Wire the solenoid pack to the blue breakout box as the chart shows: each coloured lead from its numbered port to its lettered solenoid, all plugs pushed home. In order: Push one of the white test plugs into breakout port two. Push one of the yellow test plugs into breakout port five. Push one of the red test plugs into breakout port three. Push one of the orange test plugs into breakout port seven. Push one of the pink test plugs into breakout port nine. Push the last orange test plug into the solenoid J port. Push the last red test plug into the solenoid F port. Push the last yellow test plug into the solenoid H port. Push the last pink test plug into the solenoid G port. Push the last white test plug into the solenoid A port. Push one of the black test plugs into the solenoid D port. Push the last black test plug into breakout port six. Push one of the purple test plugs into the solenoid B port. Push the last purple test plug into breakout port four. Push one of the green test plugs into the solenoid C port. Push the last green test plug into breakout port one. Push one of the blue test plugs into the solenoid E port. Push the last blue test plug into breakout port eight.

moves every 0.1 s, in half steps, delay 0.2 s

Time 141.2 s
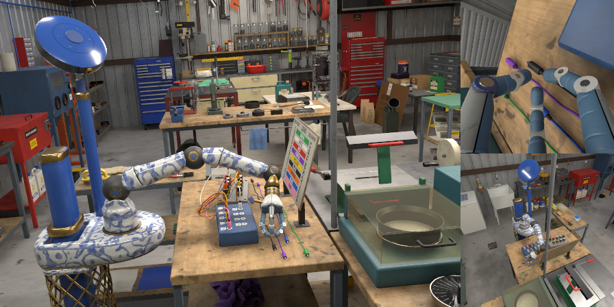C515 R527684620491567426508574566019t500483646i515509647m485509647e454620673

R500508488
R500512484
R501516481500498500500
R501520481
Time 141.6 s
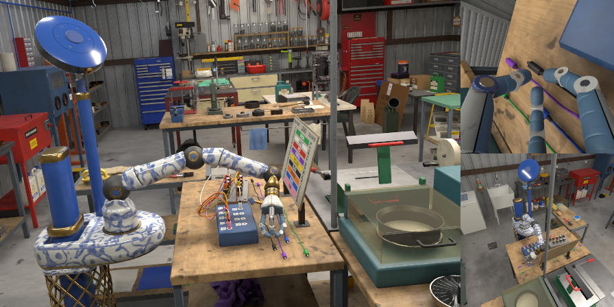C515 R527685618491567426508574566019t500483646i515509647m485509647e455621672

R502524483
R501522486
R501520490
R500516496
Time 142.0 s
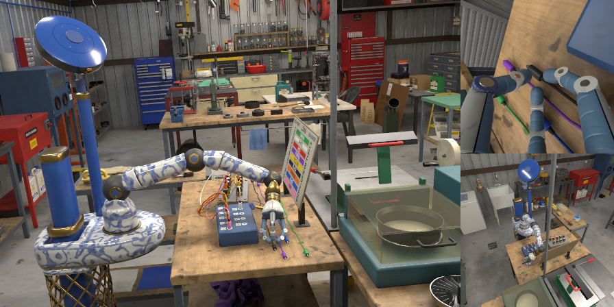C515 R527690614491567426508574566019t500483646i515509647m485509647e456624670

R501514497
R500512496m500503501
Ri500505501
Rm499506502
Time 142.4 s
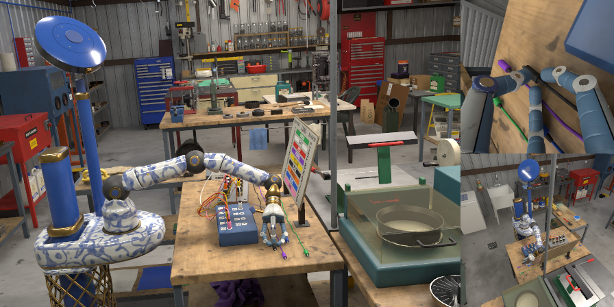C515 R528692614492567426508574566016t500483646i515504646m486505645e456625670

Ri500507501
Ri500507502m499507503
Ri500508502m499508503
Ri482494491m517493491
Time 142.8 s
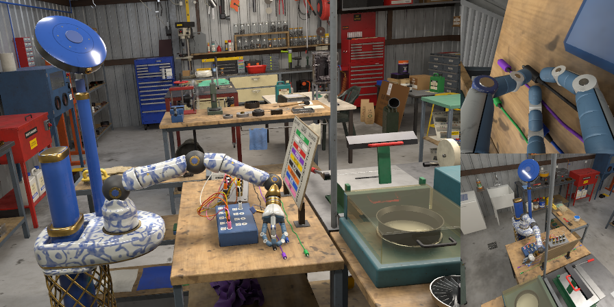C515 R528692614492567426508574566016t500483646i515504645m486505645e456624670

Ri482494490m517493490
hold
Ri488499494m512499494
R499502498
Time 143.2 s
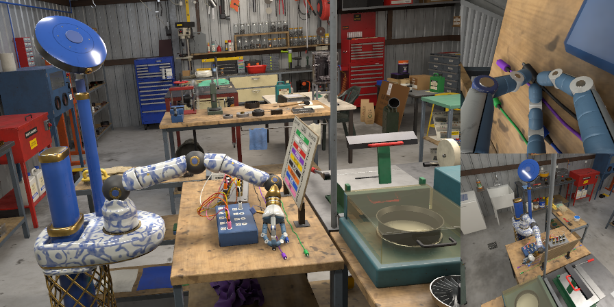C515 R528693614492567426508574567007t500483646i509502643m491501643e456625670

hold
Rm511500495
Rt500501500i489500495
Rm511501495
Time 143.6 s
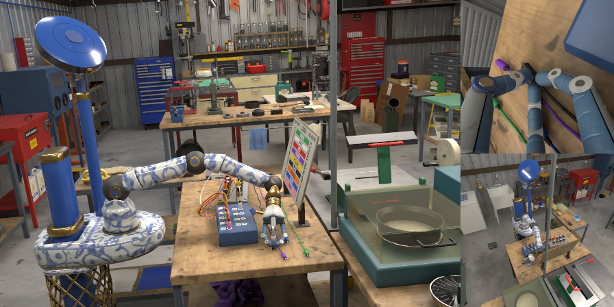C515 R528693614492567426508574566007t500482646i509501643m491501643e456625669

hold
hold
hold
Ri483495490m517496490
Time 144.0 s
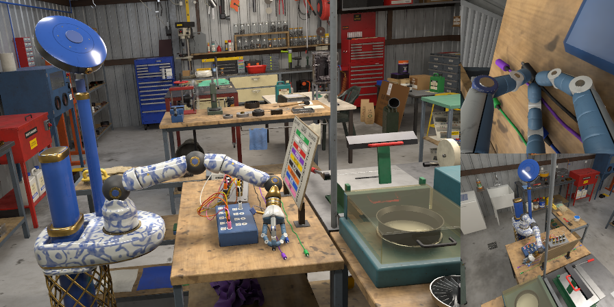C515 R528693614492567426508574566007t500483647i509502643m491501643e456625669

hold
hold
Rm518497490
hold
hold
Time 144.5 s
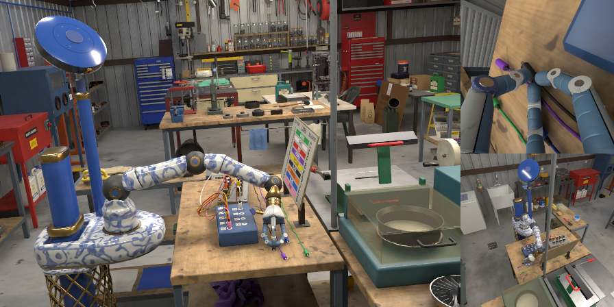C515 R528693614492567426508574566007t500482647i509501643m491500642e456625670

hold
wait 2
R499496498
R499484498e500484504
R499468498e500468504
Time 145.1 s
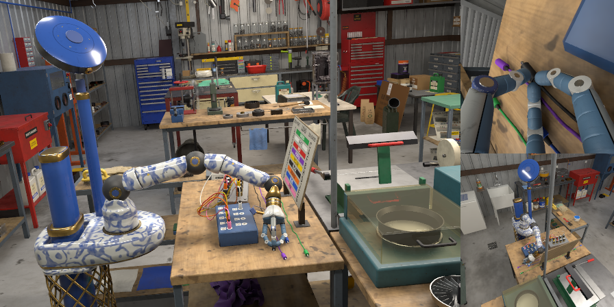C515 R528692614492567426508574566007t500482647i509501643m492500643e456625669

R498460501e501458502
R500464500e500462500
R500476500
hold
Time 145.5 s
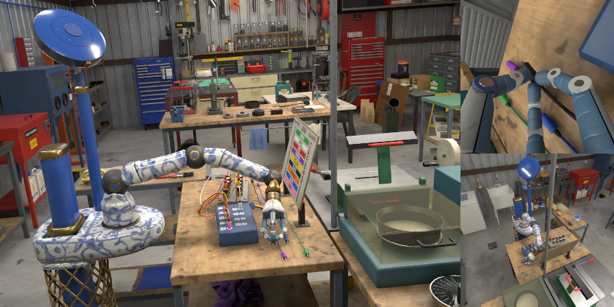C515 R527686613492567426508574566007t500482647i509501643m492500643e456619670

hold
hold
R500498500
hold
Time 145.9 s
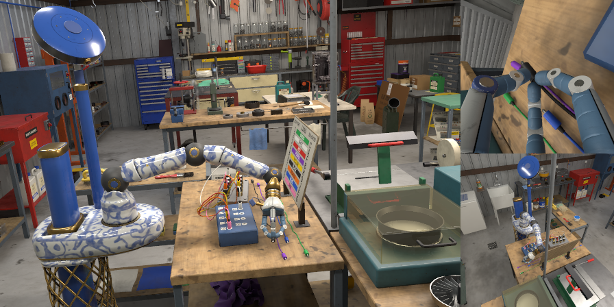C515 R527684613492567426508574566007t500482647i509501643m492500643e456616670

R499488498500498500500
R500464496500496500500
R499440487498488496500
R499424473497476495500
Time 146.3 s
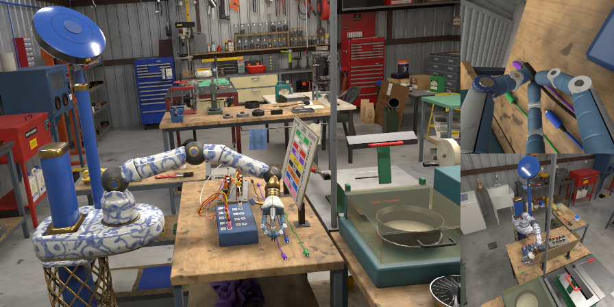C515 R528680613493567426507574567007t500482647i509501643m492500643e455613670

R496412459493464492500
R496404447484452488500
R494400439476446486500
R496400438468448483500
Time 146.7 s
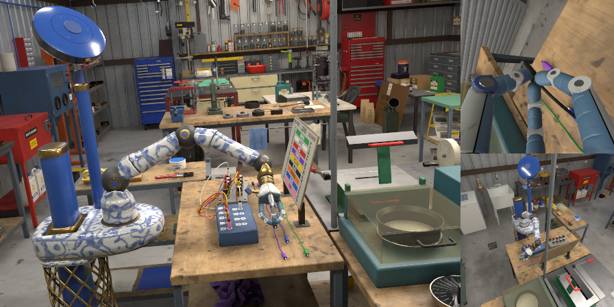C515 R528661604517561423495579562007t500482647i509500643m492500643e445591674

R497410445464456484500
R496420456464466485500e492530589
R497426461467474486500i485497491
R496414463465482483500
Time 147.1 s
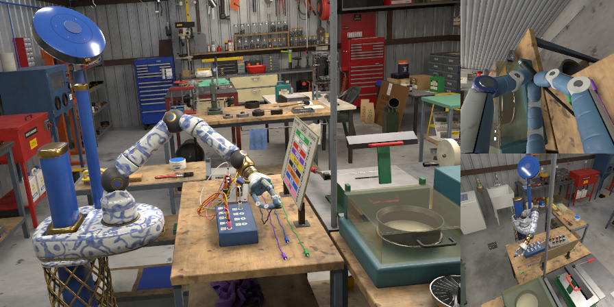C515 R528641592549538422488592537005t500482647i507500642m494500642e438585686

R497394470462486480500
R505376484460486477500
R505374488460488477500
R504378491463492479500
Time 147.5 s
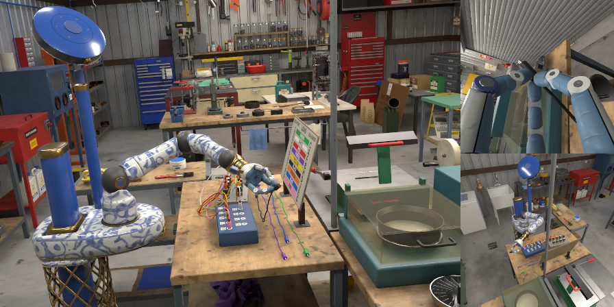C515 R528618585562511422497599512005t500482647i507500642m493500642e446618702

R503382494468496479500
R503382494471498480500
R504380495473498481500
R504382498476498481500
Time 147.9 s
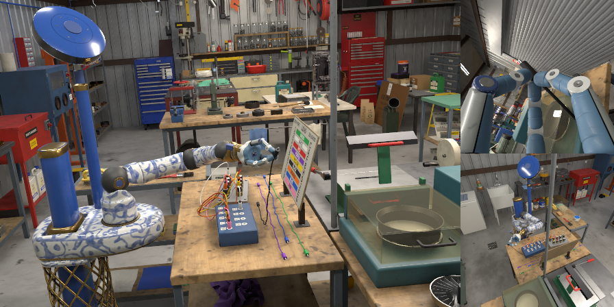C515 R528591583564484425511599489005t500482647i507500642m493500642e451630696

R502382499477498483500
R502380499480500484500
R503380501481500483500
R503384501482498485500
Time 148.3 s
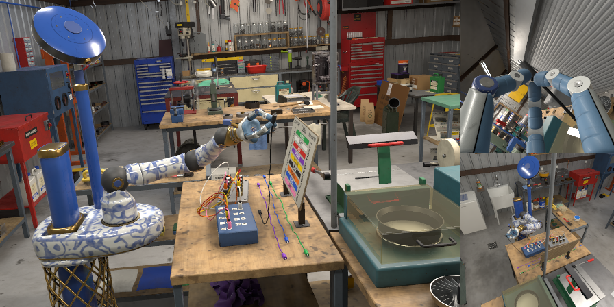C515 R528564583562465429523594474005t500482647i507500642m493500642e454626687

R502392499483498486500
R503406501485500490500
R504422503488500491500
R501440502492498493500
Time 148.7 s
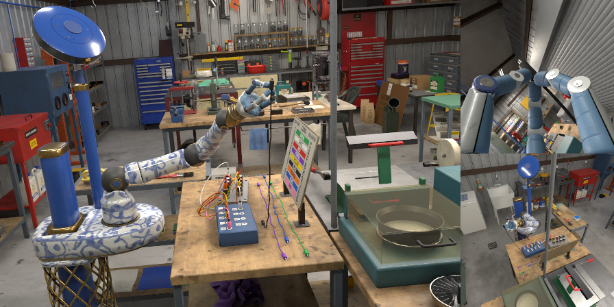C515 R528541583558452434532588464005t500482647i507500642m493500642e455617678

R502460499494498497500
R502476499496500497500
hold
hold
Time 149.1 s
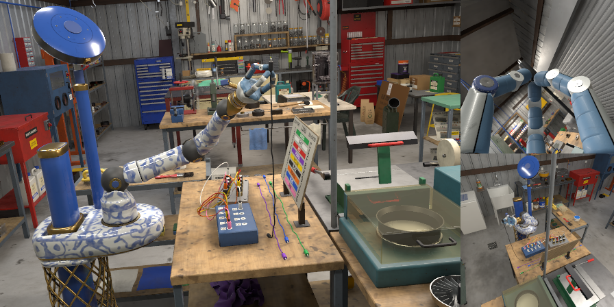C515 R529531583556448436535585461005t500482647i507500642m493500642e455613674

hold
R500500500
hold
hold
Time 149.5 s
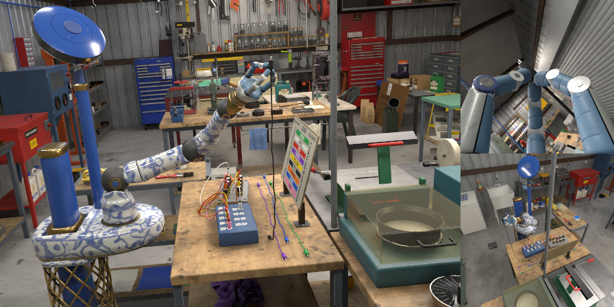C515 R529531583556447436535585461005t500482647i507500642m493500642e455613674

hold
hold
hold
hold
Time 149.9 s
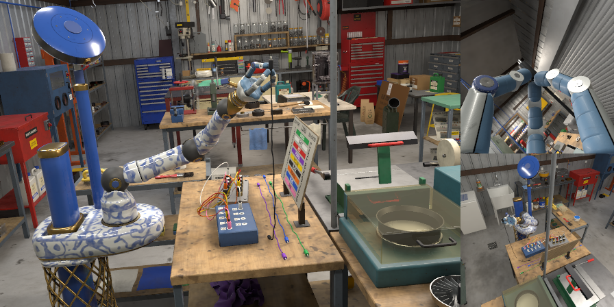C515 R529531583556447436535585461005t500482647i507500642m493500642e455613674

hold
hold
hold
R499496503
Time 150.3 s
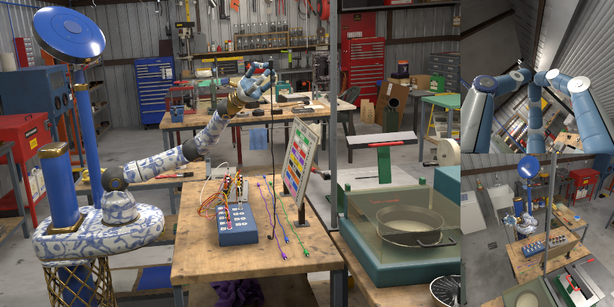C515 R529531583556447436535585461005t500482647i507500642m493500642e455613674

R498486522497496499500
R495474541496494497500
R494468551498492496500
R494464551499492498500
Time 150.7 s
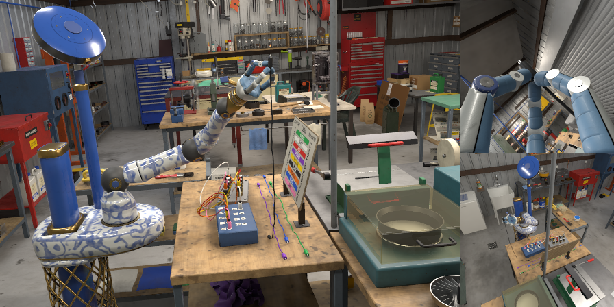C515 R528528587557446438537584460005t500482647i507500642m493500642e454612676

R495466549500492500500
R494470547500492500500
R496480530
hold
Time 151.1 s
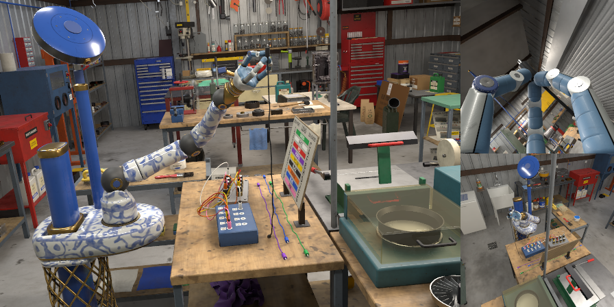C515 R527521599561445442540584462005t500482647i507500642m493500642e451607683

hold
hold
hold
hold
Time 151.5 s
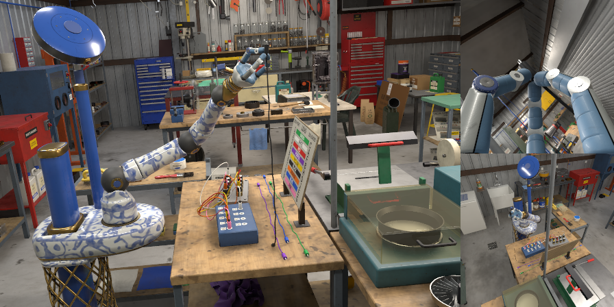C515 R527520600561445442540584463005t500482647i508500642m493500642e450606684

hold
hold
hold
hold
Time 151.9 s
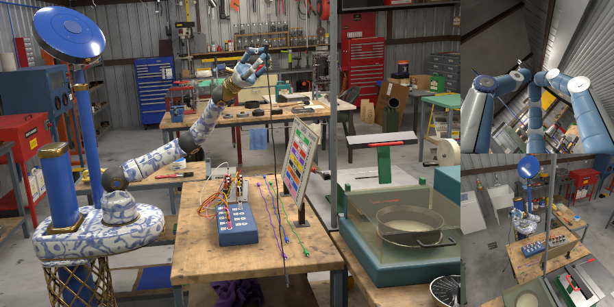C515 R527520600561445442540584462005t500482647i508500642m493500642e450607684

hold
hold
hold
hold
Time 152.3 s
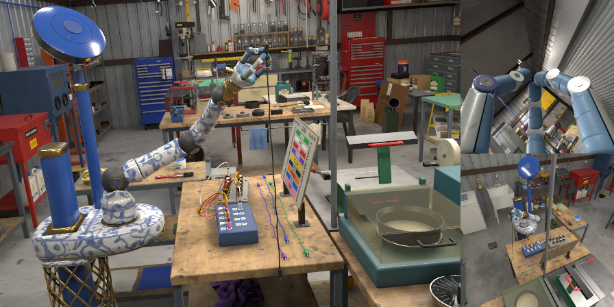C515 R527520600561445442540584462005t500482647i508500642m493500642e450607684

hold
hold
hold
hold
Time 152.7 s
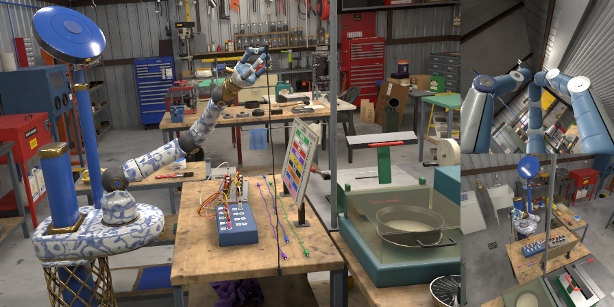C515 R527520600561445442540584463005t500482647i508500642m493500642e450607684

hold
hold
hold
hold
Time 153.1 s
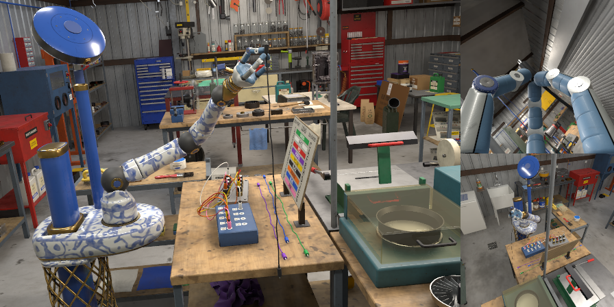C515 R527520600561445442540584462005t500482647i508500642m493500642e450607684

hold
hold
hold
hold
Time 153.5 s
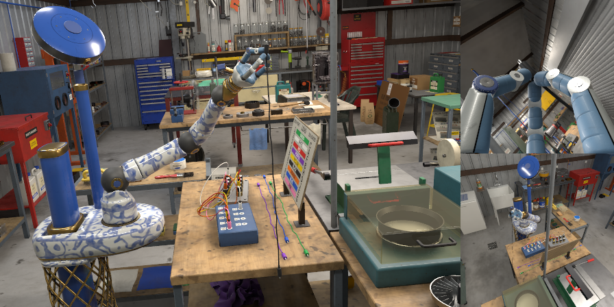C515 R527520600561445442540584462005t500482647i508500642m493500642e450607684

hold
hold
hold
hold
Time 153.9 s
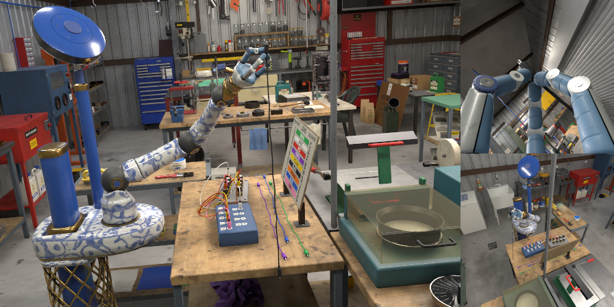C515 R527520600561445442540584462005t500482647i508500642m493500642e450607684

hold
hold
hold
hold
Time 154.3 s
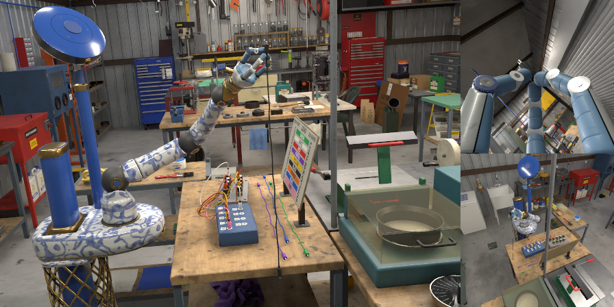C515 R527520600561445442540584462005t500482647i508500642m493500642e450607684

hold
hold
R500498488500502500500
R500494475500504500500
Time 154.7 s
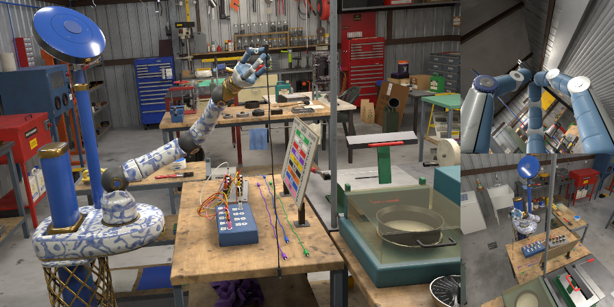C515 R527520600561445442540584462005t500482647i508500642m493500642e450607684

R501492461500506500500
R501492452500508500500
R500488443500510500500
R501484440500508500500
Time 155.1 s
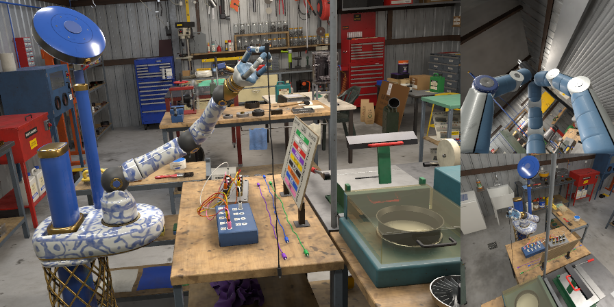C515 R527518592558445440538584461005t500482647i508500642m493500642e451604678

R501480444500506500500
R500476450500506500500
R499470462500504500500
R501466472501504502500
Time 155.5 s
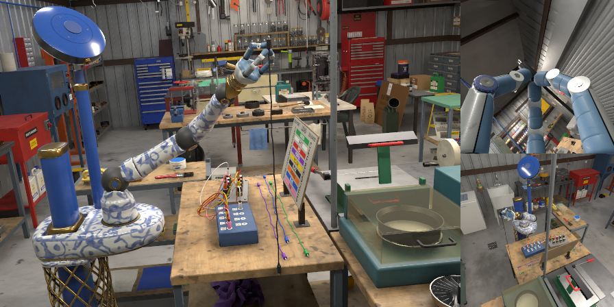C515 R528514579554445436536584459005t500482647i508500642m493500642e449596667

R500464484
R499464494
R501468497
R500470500
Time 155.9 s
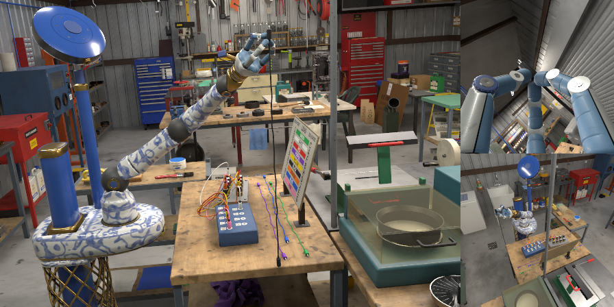C515 R528507575553446435534584458005t500482647i508500642m493500642e443585659

R495472503
R491478505
R495484507501498502500
R497488511501494502500
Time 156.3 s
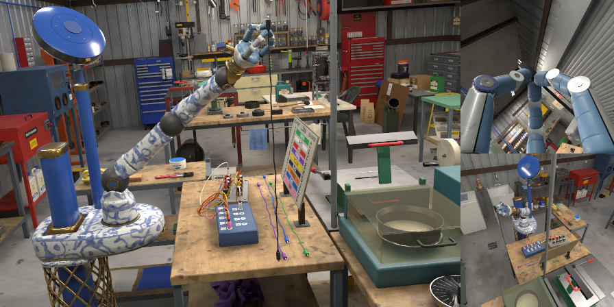C515 R527501575553446435534584458005t500482647i508500642m493500642e438579655

R495488512505488504500
R494486515506484506500
R489484513507482508500
R489484513508480510500
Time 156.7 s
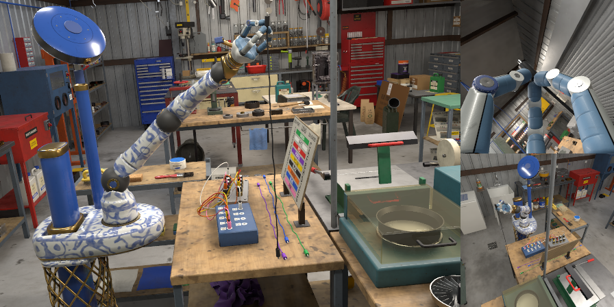C515 R526499578558448437535586462005t500482647i508500642m493500642e435576656

R480482513507478508500
R472484515507476508500
R466492517507476508500
R458498514505476509500
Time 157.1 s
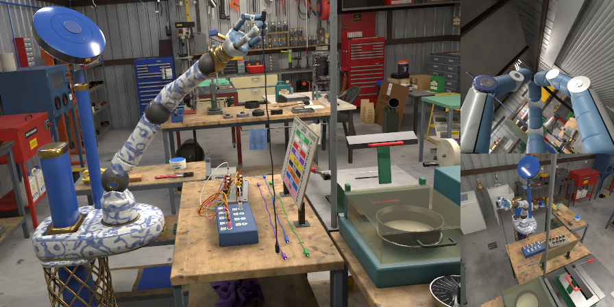C515 R522495581571456445535590473005t500482647i508500642m493500642e422565657

R451502511505476509500e434464513
R447502511505474509500
R441502512505472509500
R436502512505470509500
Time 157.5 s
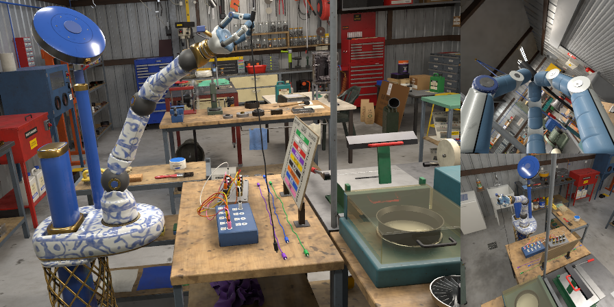C515 R512494584582461458534592482005t500482647i507500642m493500642e408557659

R430502514503470510500
R427502513502472508500
R423502510501474506500
R426500507500476504500
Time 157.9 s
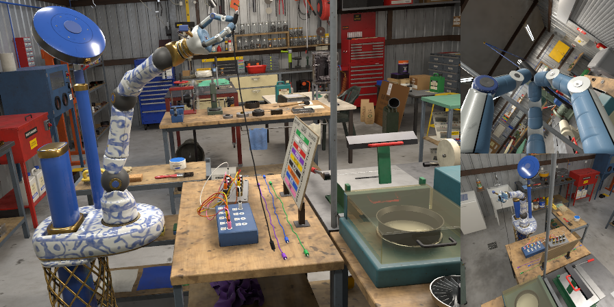C515 R498495588591467476532594491005t500482647i507500642m493500642e390552656

R428500501501478502500
R431500499501480502500
R436500499500484500500
R442500498499486498500
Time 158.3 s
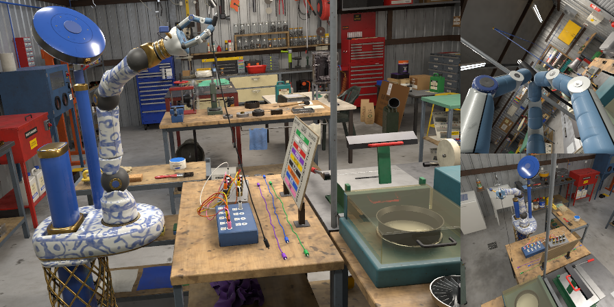C515 R482495589594468491532595497005t500482647i507500642m493500642e377550653

R447508499501484497500
R454518503501484497500e458504486
R460520502500486496500
R464522501500486496500
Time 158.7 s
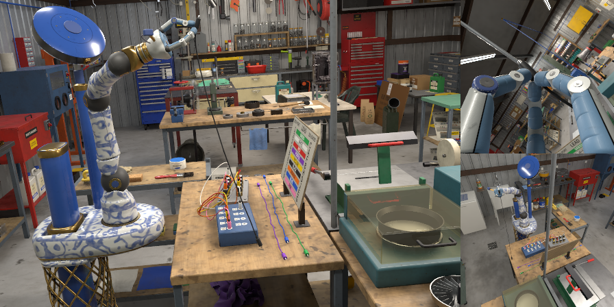C515 R471496589594466500534594501005t500482647i507500642m493500642e371551651

R473522501499486498500
R479522503499484498500
R485522502501482497500
R489520501502482499500
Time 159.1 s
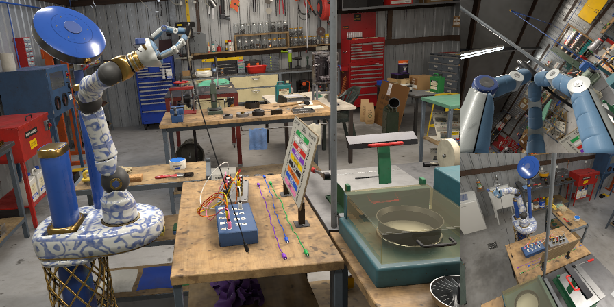C515 R463501590592463511537593505005t500482647i507500642m493500642e364552648

R494512501
hold
hold
hold
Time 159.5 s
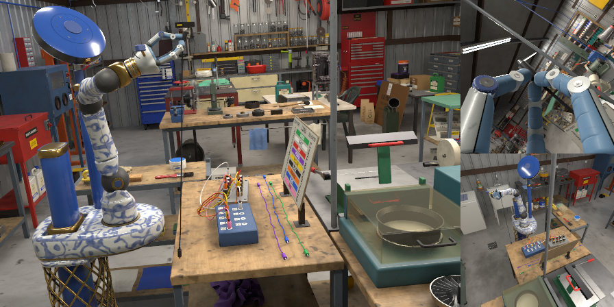C515 R462504590591462518537593508005t500482647i507500642m493500642e365552646

hold
hold
R501506513500490500500
R501512527498480501500
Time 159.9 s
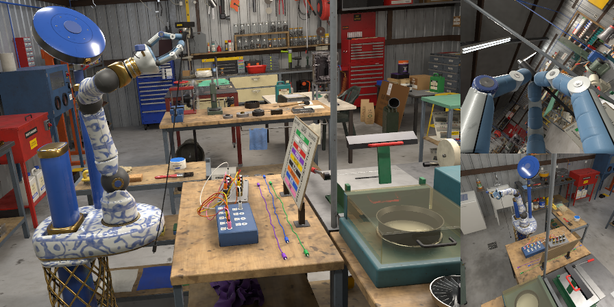C515 R462504590591463518537593508005t500482647i507500642m493500642e365552646

R499516539499474503500
R498520554498472505500
R498524570497472506500
R499532581497472506500
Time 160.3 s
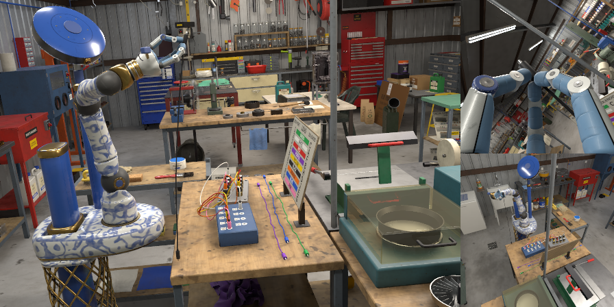C515 R461507599587464534533593513005t500482647i507500642m493500642e364552643

R497540591495470507500
R496546600493470508500
R495552603493470508500
R497554602493472508500
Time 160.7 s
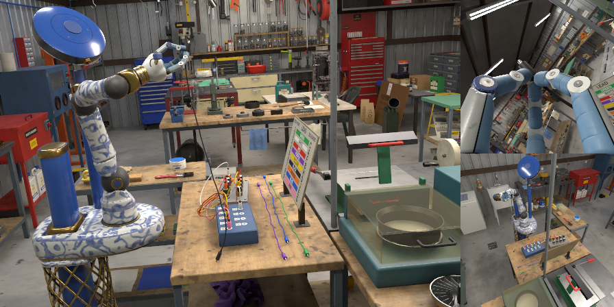C515 R461516619579470553525595517005t500482647i507500642m493500642e358553646

R500558598491474509500e469508494
R499560597490474510500
R499564594488476511500
R500566591486476512500
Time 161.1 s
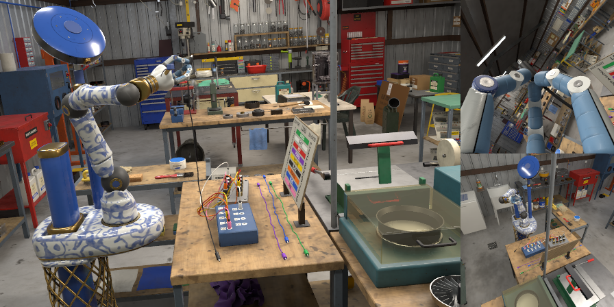C515 R460529641569477569516597516005t500482647i507500642m493500642e351555645

R502568590484476513500
R503572588483478514500
R501574584482480512500
R500576582481478511500
